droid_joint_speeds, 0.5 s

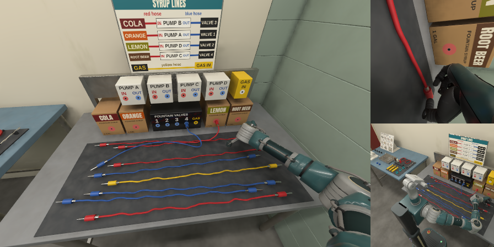R joints 47 56 -59 87 9 -67 28, 625 -445 13, 4 -71 -70, 100 0 5, 17, tips 17 24 106, 17 69 108, 6 44 74, -10 40 66, -21 39 60. Torso joints 598. Base. Head -6 41. Camera 136 -12 567, 75 -8 -66, -10 -99 0

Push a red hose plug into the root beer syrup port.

[0.00, 0.00, -0.03, -0.01, -0.01, 0.02, 0.03, 0.82, 0.000, 0.000, 0.000, 0.000, 0.000, 0.000, 0.000, 0.000, 0.000, 0.000, 0.000, 0.000, 0.000, 0.000, 0.000, -0.004, 0.000, 0.000, 0.000, 0.00, 0.00]
